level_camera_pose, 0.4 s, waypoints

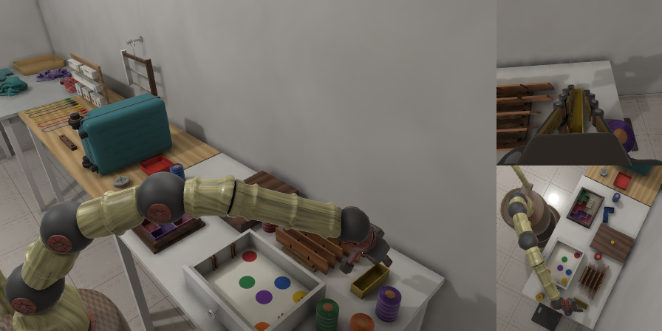R 326 783 747, 46 80 39, 63 1 -77, 20. Base. Camera 880, -3 52 85, 100 6 0
R581696437546580539563501423020 B500500500

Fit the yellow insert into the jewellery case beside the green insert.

R583711436549578538562499421020
